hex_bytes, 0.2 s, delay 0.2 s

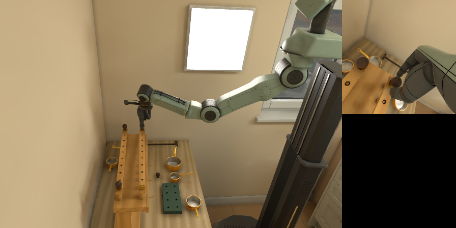R -126 796 1220, 1 99 -15, -5 15 99, 19, tips 20 30 149, 20 83 150, 8 53 89, -13 48 79. Base. Camera 1147, 3 51 86, 100 -5 0

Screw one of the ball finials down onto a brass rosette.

80B80E7FF8D96E1476D72800800800800800800800800800800800800800800800
